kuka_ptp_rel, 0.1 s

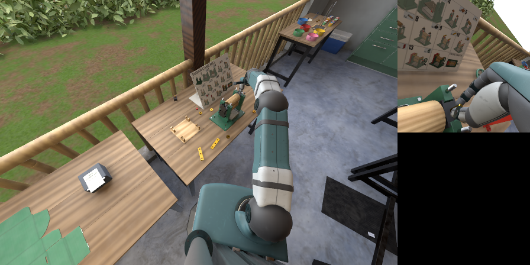R joints -4 64 51 26 -3, 835 65 965, 3 -3 -100, 99 10 3, 0, tips 16 38 124, 17 56 126, 6 45 62. Torso joints 690. Base. Head 12 57. Camera 8 188 1628, 53 12 -84, 22 -98 0

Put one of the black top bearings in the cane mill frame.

PTP_REL {A1 0.00, A2 -0.07, A3 0.10, A4 -0.05, A5 0.00}
GRIP(2.0)
SET_thumb({thumb_x 0.0, thumb_y -2.3, thumb_z 0.1})
SET_index({index_x -0.2, index_y 2.0, index_z 0.2})
